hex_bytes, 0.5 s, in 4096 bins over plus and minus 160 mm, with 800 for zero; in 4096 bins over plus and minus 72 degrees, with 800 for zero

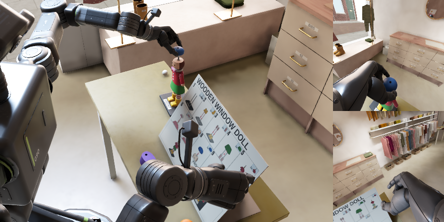R 154 606 433, 30 65 70, 92 0 -39, 24, tips 15 20 124, 15 74 125, 6 43 74, -10 40 66, -21 39 60. L 49 700 1060, 65 73 -22, -31 -1 -95, 27, tips 16 -17 124, 15 -75 125, 6 -44 67, -10 -41 60, -21 -40 55. Base. Camera 982, 1 70 72, 100 -1 0

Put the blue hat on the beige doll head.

800800800800800800BEC8008008008008008008008008008008008008008008007F580180D800800800DD7800800800800800800800800800800800800800800800800800800
